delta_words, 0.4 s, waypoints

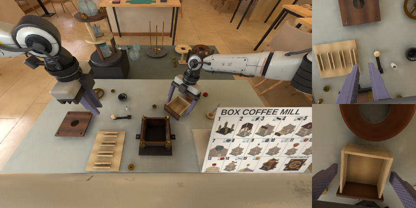R 122 509 347, -17 97 -17, 70 0 -71, 118. L -231 360 237, 0 100 0, 1 0 100, 22. Base. Head 0 54. Camera 538, 0 81 58, 100 0 0

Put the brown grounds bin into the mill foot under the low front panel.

R left 4 near 4 tipaway 1 tipright 1 open 6 L right 0
